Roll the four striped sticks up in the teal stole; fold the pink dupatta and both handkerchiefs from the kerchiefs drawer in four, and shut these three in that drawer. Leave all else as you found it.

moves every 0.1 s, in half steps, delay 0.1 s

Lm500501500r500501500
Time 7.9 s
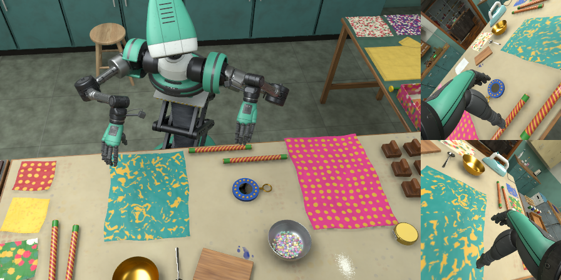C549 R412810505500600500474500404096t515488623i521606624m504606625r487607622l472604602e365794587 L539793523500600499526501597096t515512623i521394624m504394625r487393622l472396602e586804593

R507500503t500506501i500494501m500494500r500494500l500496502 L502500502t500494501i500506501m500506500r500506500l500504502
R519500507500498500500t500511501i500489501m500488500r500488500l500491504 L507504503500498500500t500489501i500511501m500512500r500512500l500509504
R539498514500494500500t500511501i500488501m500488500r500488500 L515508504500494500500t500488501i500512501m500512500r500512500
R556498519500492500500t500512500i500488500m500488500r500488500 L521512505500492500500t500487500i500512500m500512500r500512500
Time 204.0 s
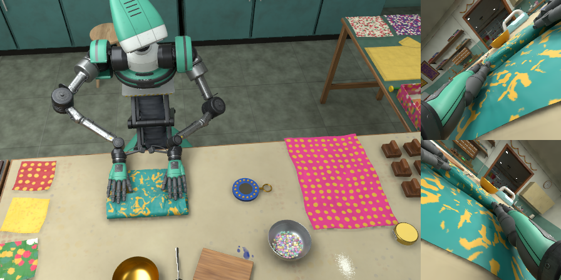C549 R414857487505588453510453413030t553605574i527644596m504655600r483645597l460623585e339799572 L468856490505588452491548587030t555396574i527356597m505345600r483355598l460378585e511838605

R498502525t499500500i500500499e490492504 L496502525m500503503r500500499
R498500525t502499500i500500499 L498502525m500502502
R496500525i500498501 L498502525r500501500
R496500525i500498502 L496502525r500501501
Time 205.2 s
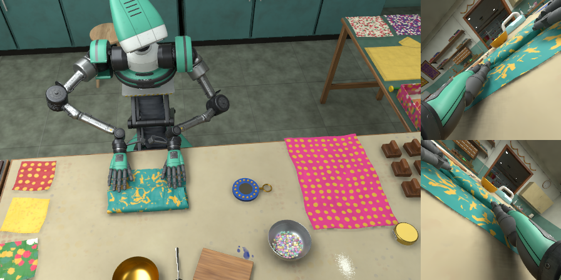C549 R412857500505588453509453412029t555604574i527642598m504654601r483644599l460623585e332799575 L466856504505588452491548587029t555396574i527358599m504345600r483355597l460378585e516841613

Rr500499500
Rm500499502 Li500499499
hold
Rm500498502r499500498 Lm500504504
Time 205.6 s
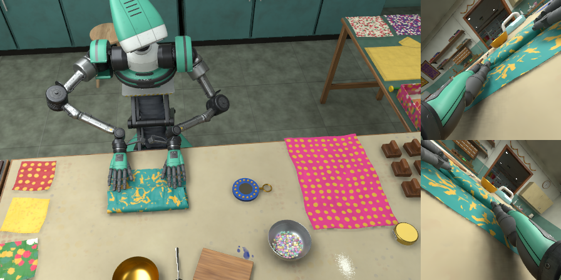C549 R412857500505588453510452413030t555604574i527644597m504654602r483642601l460623585e332799575 L466856504505588452491548587030t555396574i527356597m504346601r483355597l460378585e516841613

R500502500r499504492
Rr499505491 Lm500504504
Rm500499501r499503494
Rr500499501
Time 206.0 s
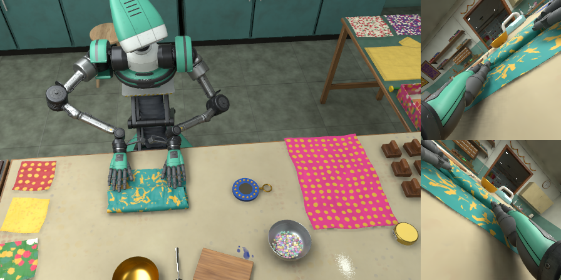C549 R412857500505588453510453412030t555604574i527644597m504654601r482645595l460623585e332799575 L466856504505588452491548587030t555396574i527356597m504346601r483355597l460378585e516841613

Rm500498502r500499503 Lm500504505
Rr501498504
hold
Rr500500501
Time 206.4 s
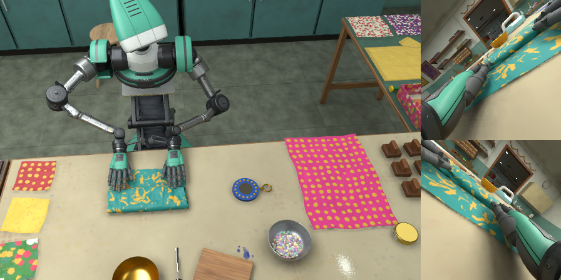C549 R412857500505588453510453412030t555604574i527644597m504654601r482644598l460623585e332799575 L466856504505588452491548587030t555396574i527356597m504346602r483355597l460378585e516841613

R500494500m500497503r500501499 L502498498m500505504
R500488498 L502490498
R502480488e504484497 L502482489
R504474477m500501500e509480494 L502476477
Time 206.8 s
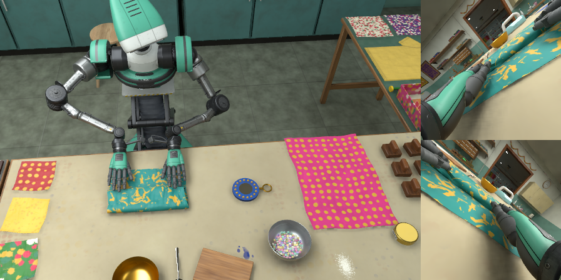C549 R412856500505588453510453412029t555604574i527644597m504651603r482645597l460623585e332799576 L466855504505588453491548587028t555396574i527356597m504350604r483355597l460378585e517841613

R505476467m500502499 L505478465m500499499
R504488459m500501499 L506486459m500496497
R507494454 L505494455m500496497
R507498454 L505498453m500498498e485486470
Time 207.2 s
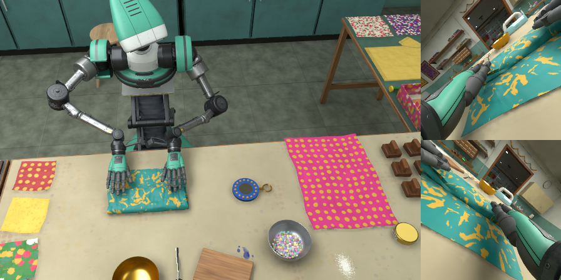C549 R413852492505588454510453412029t555604574i527644597m504653603r482645597l460623585e334796574 L467851496505588453491547588029t555396574i527356597m504348603r483355597l460378585e514838608

R506502459 L505502457
R504506461e525502490 L506506461
R504510471e521502493 L504510471
R503512483 L501514484
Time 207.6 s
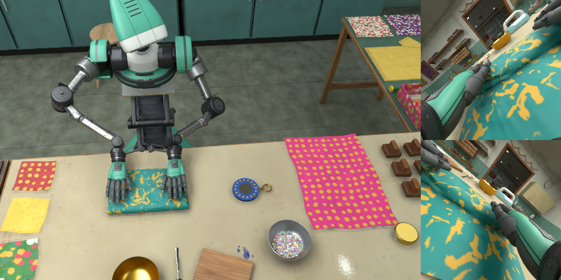C549 R414853483505588454510453412030t555604574i527644597m504653602r482645597l460623585e340797572 L468852487505588453491547588030t555396574i527356597m504347602r483355597l460378585e510835602

R501512494 L501510494
R500504498
L500500500
hold
hold
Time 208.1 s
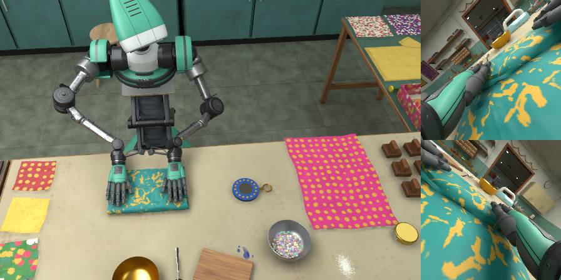C549 R414855481505588453510453412030t555604574i527644597m504653602r482645597l460623585e342798571 L468854485505588453491547588030t555396574i527356597m504347602r483355597l460378585e509835601

R500504500 L500502500
R500508500 L500506502
R501510506 L499510506
R500510512 L498512512
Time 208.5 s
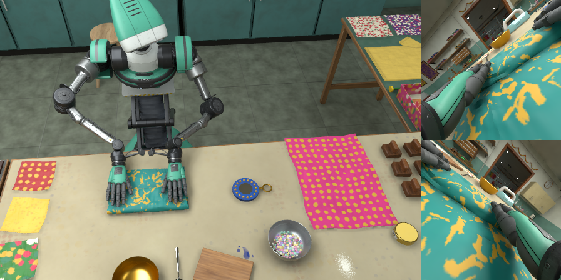C549 R414856481505588453510453412030t555604574i527644597m504653602r482645597l460623585e342798571 L468855485505588453491547588030t555396574i527356597m504347602r483355597l460378585e509836602

R497508519 L497508519
R496504525 L498506525t501500501
R495504529 L498504529t501501502
R497502531 L497504531
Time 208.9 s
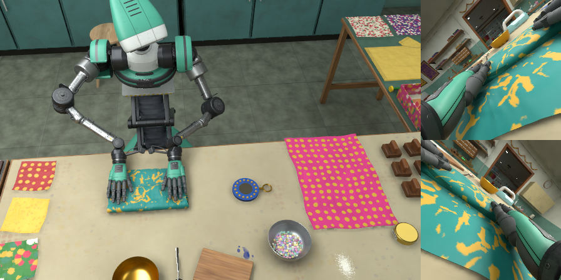C549 R414857486506588453509453412030t555604574i527644597m504653602r482645597l460623585e340799572 L468856490505588452490548587029t555396573i527356597m504347602r483355597l460378585e510837604

R497502531e486494504 L497504531
R496502529t501499501 L497504531
R496500529 L498502529
R496500529 L496502529r500500501
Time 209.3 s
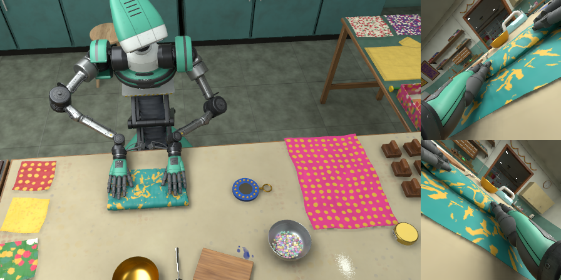C549 R413857492505588453509453412031t556604575i527645595m504654602r482646596l460623585e336799573 L467856496505588452491548587030t556396575i527355596m504346601r482355597l460378585e513839608

R496502529i500498502 L497502531
R496502529t500501500r500499502 L497500531i500502502
R496502529i500498502r500498502 L496502529r500502502e514498514
R496502529i500498502 L498502529t500500499i500502502m500501502
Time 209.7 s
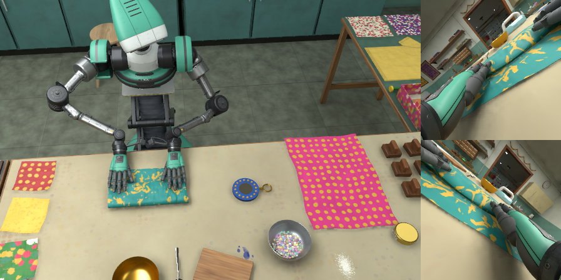C549 R413857499505588453510452413031t557603575i527644596m504655600r483646597l460623585e333799575 L466856503505588452491548587031t556396575i527356596m504345600r482354597l460378585e515841612

R496502529t500501500i500499501 L496502529
R495502529t499501500m500498503 L496502529m500502503
R496502529t501500500i500501500r500501500e492494503 L496500529i501500500m500503503
R496502529m500498502 L496502529m500501501
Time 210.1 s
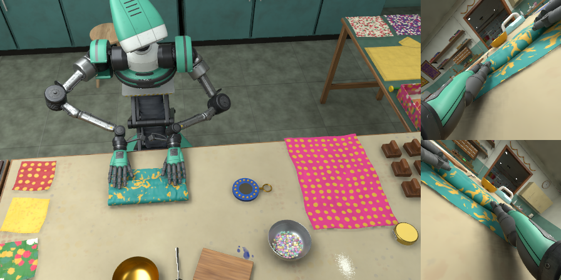C549 R412857505506588453509452413030t557604574i527644596m504654602r483645597l460623585e330799576 L466856509505588452491548587030t555396574i527357597m504346602r482355598l460378585e518841615

R496500529i500499501m500499500 L496502529i500500501m500501500
R496500529t498501500i500499501r499500500 L496500529r500501501
R496502529i500499501r499500499 L496500529
R496502529i500498501 L496502529i500502502m500500501
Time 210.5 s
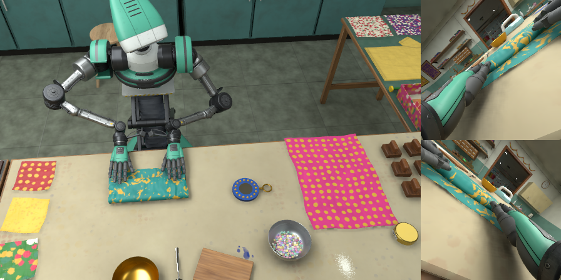C549 R411857511506588453510452413030t556604574i527644596m504653601r482646596l460623585e328799578 L465856515505588452491548587030t556396574i527356596m504347602r482355597l460378585e520842619

R496502527m500500501 L496502527i500501501
R496502527t501499500i499500500r500501498 L496500527i500500499
R498500523i500501500m500499502r500501498 L498498523m500502502
R499498516t501500500i500501500r500502497 L499498516m500501500
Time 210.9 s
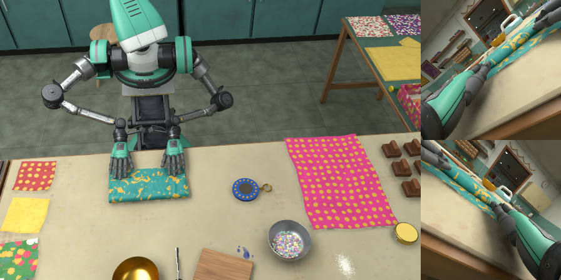C549 R410858517505588453509453412030t556604574i526643597m505654602r482643600l460623585e326800579 L464857521505588453491547588030t556396574i527357597m504346602r482356598l460378585e522843622

R499498508t500501500r500502497
Re502492498 L500500502
R500500500m500500499
Rt501499500
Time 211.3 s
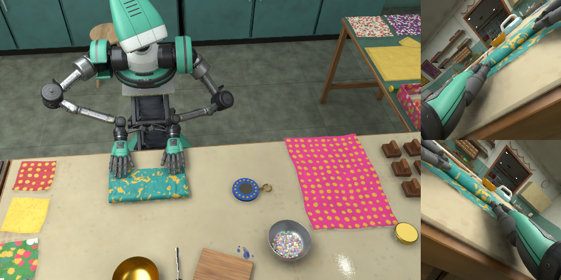C549 R410857519505588453509453412030t556604574i527644597m505653602r483642601l460623585e325799580 L464856523505588453491547588029t556396574i527357597m504347602r482356598l460378585e522843623

Rt500499500m500500499r500503497
R500494500t499500500 L500494502e503492495
R500486498r500503496 L500486502
R502478489r500502497 L501480492
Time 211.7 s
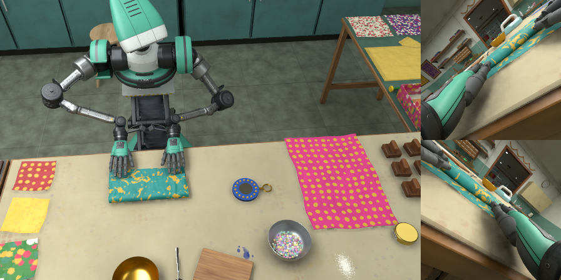C549 R410857519505588453509453412030t556604574i527644597m505653602r482645598l460623585e326799579 L464856523505588453491547588030t556396574i527357597m504347602r482356598l460378585e523842623

R502476477r500500499 L501476480
R505480465r500499501 L503480467
R505488457r500499501 L506488459
R507494454 L505496455
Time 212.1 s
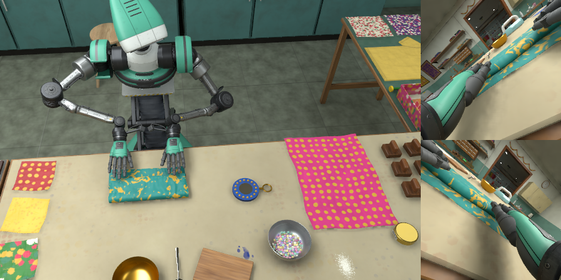C549 R411852513505588453510453412030t555604574i527644597m505653602r482645597l460623585e326797579 L465851518505588453491547588030t556396574i527357596m504347602r482356598l460378585e522841619

R507496454e518494489 L505498453
R505498455e518494489 L507498452
R505498453e518496489 L507500454
R505502457 L505504457
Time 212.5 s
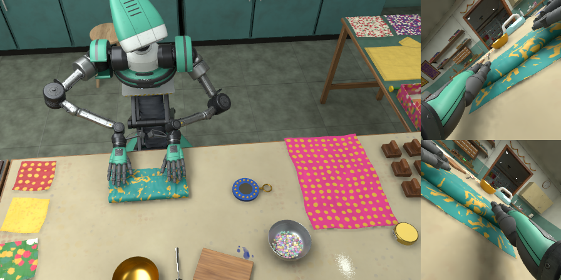C549 R412852503505588454510453412030t555604574i527644597m505653602r483645598l460623585e330796577 L466851507505588453491547588030t556396574i527357596m504347602r482356598l460378585e518840614

R506508461 L504508461
R504512471 L504512471
R501512482 L501514482
R501508492 L501508492
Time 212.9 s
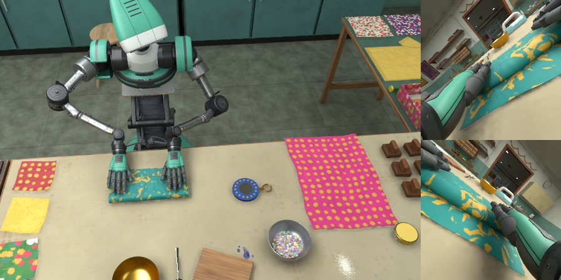C549 R413854495505588454510453412030t555604574i527644597m505653602r483645598l460623585e334797574 L467853500505588453491547588030t556396574i527357596m504347602r482356598l460378585e515839610

R500504498 L500502498
hold
hold
R500504500 L500504500
R500510502 L500508502
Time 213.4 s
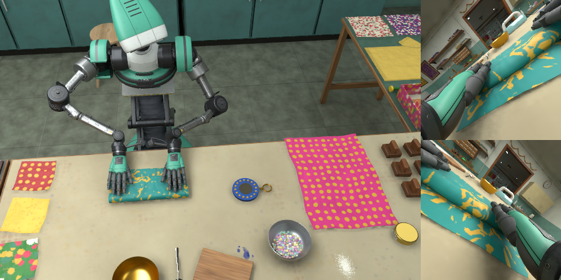C549 R413855494505588453510453412030t555604574i527644597m505653602r483645598l460623585e334798574 L467854499505588453491547588030t556396574i527357596m504347602r482356598l460378585e514840609

R499512506 L501512506
R500512510 L500512512
R497508519t501500500 L497508521e510502511
R496506527 L496508527t500500501e512502512
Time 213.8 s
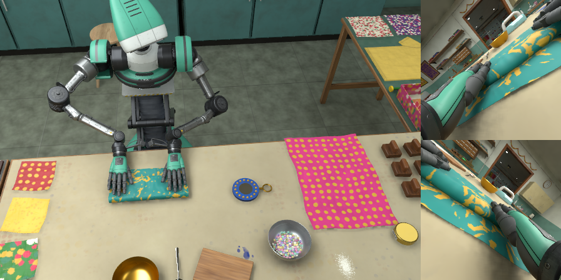C549 R413857495506588453509453412029t555604574i527644597m505653602r483645598l460623585e334799574 L467856500505588453491548587029t555396573i527357596m504347602r482356598l460378585e515840611

R496506529 L498508529
R496506529t500499502e489498506 L496506529t500501502
R496504529m500500501e491494506 L496506529i500501502
R495504531i500498501e489496506 L496506529m500501502
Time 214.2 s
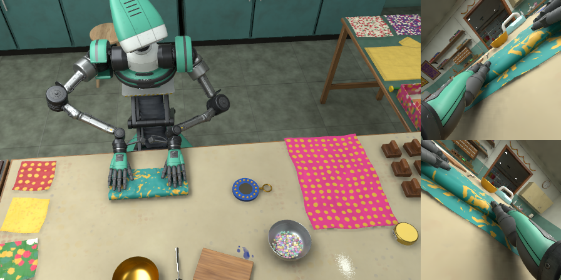C549 R412857501506588453509452413030t556604574i527645596m505654600r482646596l460623585e332799576 L466856506505588452491548587030t555396574i527356595m504346600r482354596l460378585e517841614

R495506531i500498501m500498503r500499502 L497506531m500502503
R496506529r500499501 L497506531t501501501m500503504
R496504529m500497504 L496504529m500503504
R497504531i500499502m499497504 L496504529t500499500i500502502m500503504
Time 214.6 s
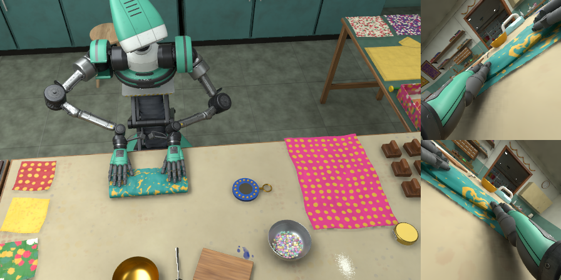C549 R412857507506588452509452413031t556604575i527644596m505655600r482645597l460623585e329799577 L465856512505588452491548587031t555397575i527355596m504345600r482355597l460378585e519842618

R497504531t500500499m499497503 L496504529
R496504529 L497504531r500502502
R495504529i500498503m500496504 L497506531t501500500m500502502
R495504529m500498502r500499502e493498505 L496506529t500500499i500502502r500502502
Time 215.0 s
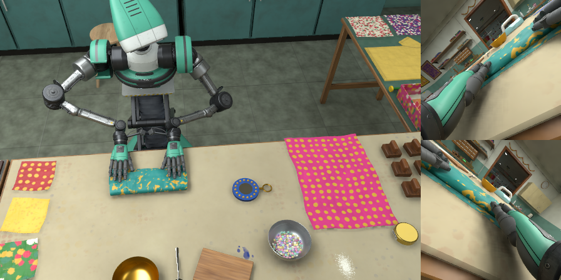C549 R411857513506588452509452413030t555604574i527644596m504654602r482645596l460623585e327800579 L465856518505587452491549587030t555396575i527356596m504346602r482355597l460378585e521843621

R496504529i500499501r500500501e494494503 L496504529t501500500i500502502m500503503r500501502
R496504529m500497502 L496504529t497499500i500501501r500500501
R496504529r500499500 L498504529t494498500
R496504529i500498502m500498502r500501498 L498504529t495498500e510496511
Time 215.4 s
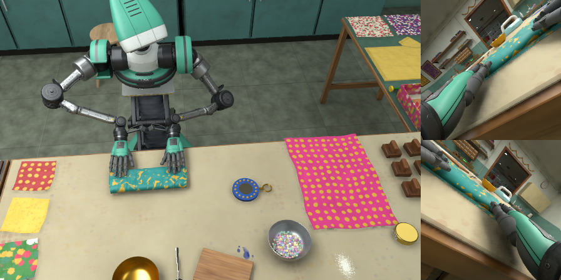C549 R410857520506588452509452413030t556603574i527644596m504653602r482645597l460623585e325800580 L464856524505587452491549587030t557396574i527357596m504347602r482355598l460378585e523843625

R496504529m500499502r500499500 L496504529t498499500r500501501e510494511
R496504527r500499501 L496504527
R496504523m500499502 L498506523
R498506514r500499502 L498506514t501500500r500502502
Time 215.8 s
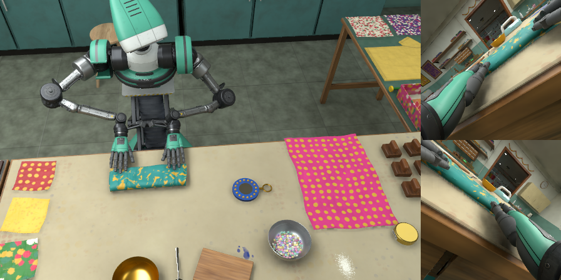C549 R410857525506588452509452413030t556603574i527644596m504653602r482646596l460623585e324800581 L463856530505587452491549587028t553395574i527356596m504347602r482354597l460378585e525842627

R499504506i500498502m500498502 L499504506m500502502
Ri500498502 Lt501500500r500501501
Lt503501500
Rm500497503 Lt501501500
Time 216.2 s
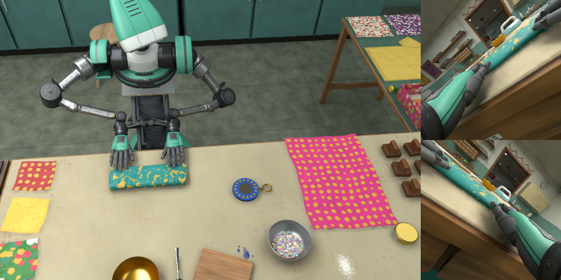C549 R409857527506588452509452413030t556603574i527642598m504654601r482645597l460623585e323800581 L463856532505588452491548587029t554395574i527357597m504346602r482355597l460378585e525842628

R500504500i500500501m500497504
Lt501500500
R500500500i499500500 L500502500t501500500i500500501m501502503
R500492500m500496504r500499500 L500494500
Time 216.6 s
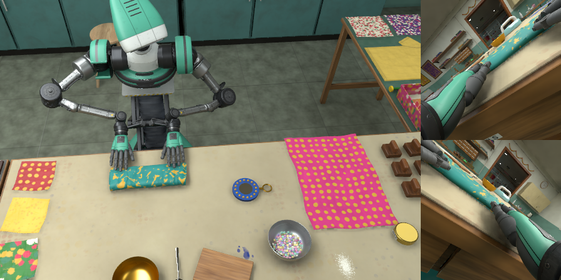C549 R409857527506588452509452413030t556603574i527643598m504654601r482645597l460623585e323800581 L463856532505588452491548587029t556396574i527357597m504346601r482355597l460378585e525842628

R501484494i500500499 L501484496t499500500
R502472488i500501499r500500499 L502472488t501500500i500499498m500502502
R502468477m500501499 L502470477t499500500i500498497m500499499r500499499
R505476465i500501499m500502498r500501500e507482493 L505476465i500498498m499498498
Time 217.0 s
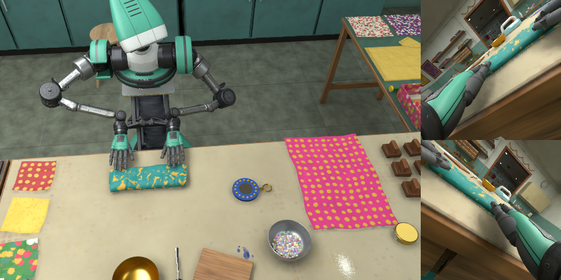C549 R410854526505588453509453412028t556603574i526643598m504651605r482644598l460623585e323799581 L463853531505588453491547588028t556396574i527357598m505349604r482356598l460378585e525842627

R505488457m500502498e513486490 L505486457t499500500i500499498
R507494454m500502498e513492490 L505494453i500498498m500499499
R505500455m500501499 L505500455i500500499m500498497
R506506461 L504508461
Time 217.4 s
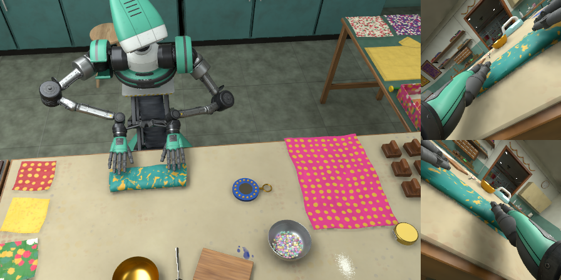C549 R411851517505588454509453412030t556603574i526644597m504653602r482645597l460623585e325796580 L464850522505588453491547588030t555396574i527356597m504346602r482355597l460378585e522841621

R503514469 L505514469i500501501
R501516480 L503516481m500499498
R503514491 L501514492
L500508498m500499498
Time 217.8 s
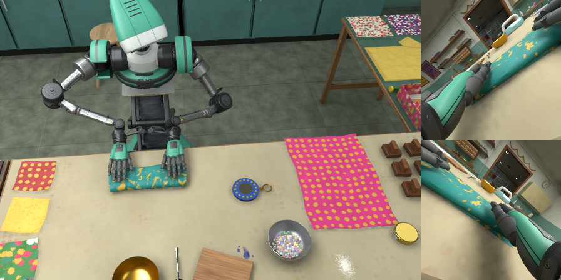C549 R411853510505588454510453412030t556603574i526644597m504653602r482645597l460623585e327798578 L465852515505588453491547588029t555396574i527357597m504347603r482355597l460378585e520842618

R500502500
hold
L500500500
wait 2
R500502500 L500502500
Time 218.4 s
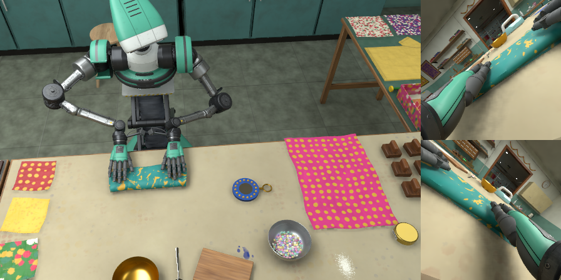C549 R411855510505588453510453412030t556603574i526644597m504653602r482645598l460623585e328798578 L465854515505588453491547588028t555396574i527357597m504349606r482355597l460378585e520842618

R500506500 L500508500
R499512504 L499514504
R499516508 L499516508e505500507
R498512514 L499514516m500497496e507498509
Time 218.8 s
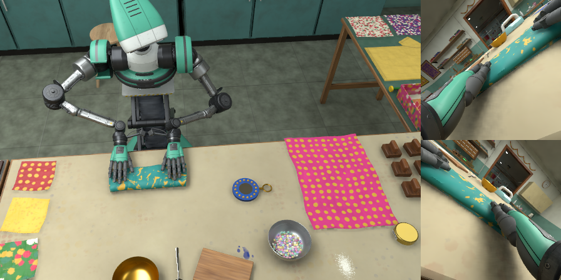C549 R411856511505588453509453412030t556603574i526644597m504653602r482645598l460623585e328799578 L465855515505588453491548587029t555396574i527357597m504347603r482355597l460378585e520842619

R498508523 L498508525m500498497
R496506529 L496506529m500498497
R495506531t502499501e493496505 L496506529t502501501m500498496
R495506529 L496506529t501500501m500498496
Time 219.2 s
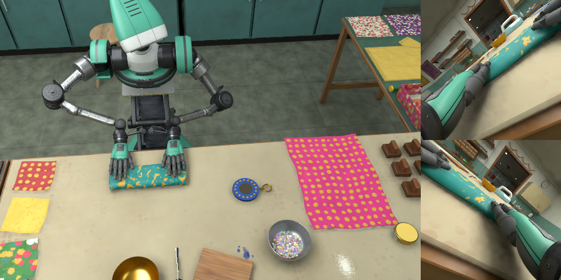C549 R411857516506588453509452413030t556604573i526644596m504654601r482646597l460623585e327800579 L464856520505588452491548587030t555396574i527356597m504346602r482355597l460378585e522842622

R496504529t500500502r500499501 L498506529t500500501m500498496
R496504529m500498502 L498506529m500498495
R496504529t498500502m500498502 L496504529t501501501m500497494
R496504529t497501501 L496504529t501501501m500497493
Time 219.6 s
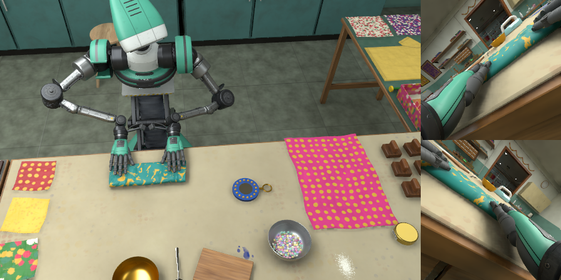C549 R410857522506588453509452413031t557603575i526644596m504654601r483645597l460623585e325800580 L464856526505588452491548587031t556396574i527356596m504345600r482355597l460378585e523843625

R496504529t498501500m500498502 L496502529m500497492
R496502529t498501499i500498502m500499501 L496502529t499499500m500501500r500501501
R497504531t498501499 L496502529m500502504
R497504531t500500499i501498503r500498502e496498503 L496502529i500502503m500503506r500502502
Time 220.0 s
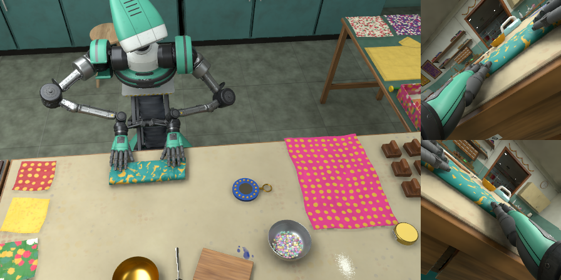C549 R409857528506588452509452413030t554604575i526644596m504654601r482646596l460623585e323801581 L463857532505588452491548587033t557397575i527355595m504343595r482353595l460378585e525843629

R496504529t502499500e496496501 L496502529t498499500i500503503m500503505r500503503
R496502527i500499501m500498503 L498502527t499500500
R496504527m500498503 L498502527t500500499m500502502r500500501e510496511
R496504523m500498503 L498502523t501500500e507494507
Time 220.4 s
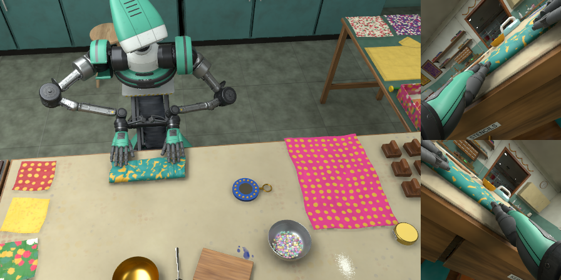C549 R409857534506588452509452413030t555604574i527644597m504654601r483645597l460623585e322801582 L462857538505588452491548587030t555396574i527357596m504345600r482356598l460378585e526843632

R497504517502500502500 L498502514m500502502e503496506
L499502508m500501501r500499499
R501504504m500500499r500500501 Lm500500501r500499498
Ri500498503m500501499 Li500502503m500499500
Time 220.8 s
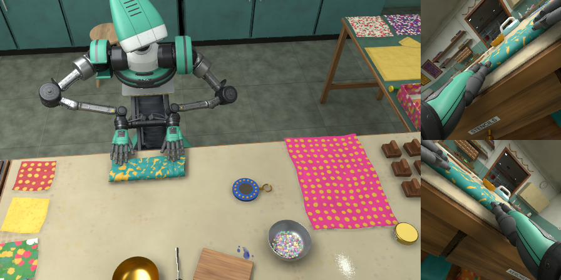C549 R408857536505588452510452413030t555604574i527644596m504653603r483645597l460623585e322801583 L462857541505588452491548587029t556396574i527356596m504347602r482354597l460378585e527842633

R500502502i500497503 Li500503504
Rr499498502 Lr500499498
Ri500496504
Rm500500499
